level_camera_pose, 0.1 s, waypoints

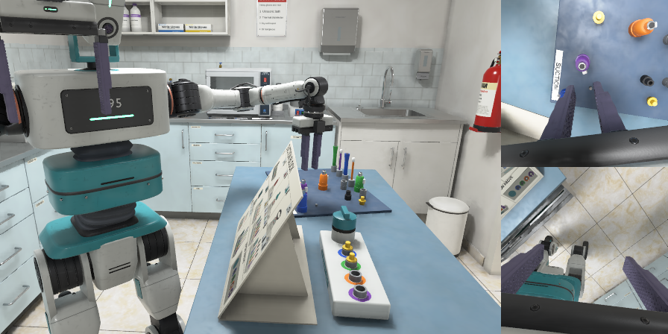R -310 90 593, 0 100 0, -78 0 -62, 128. L 200 352 1145, -1 100 1, 90 1 44, 30. Base. Camera 495, 0 30 95, 100 -1 0
R423522398500600500422500438128 L550588536499600501590501544030 B500500500

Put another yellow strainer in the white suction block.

R422522398 L550588551499600502590500544030
